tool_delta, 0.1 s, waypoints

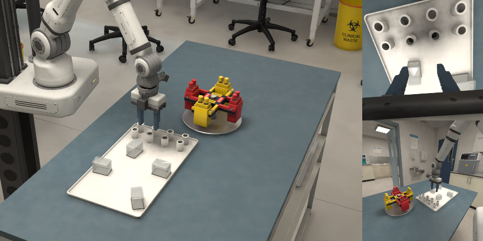R -83 981 1554, 1 100 0, 86 -1 -51, 52. Base. Camera 1093, 2 53 85, 100 -3 0

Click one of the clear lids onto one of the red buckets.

R455473533500499501500 B500500500
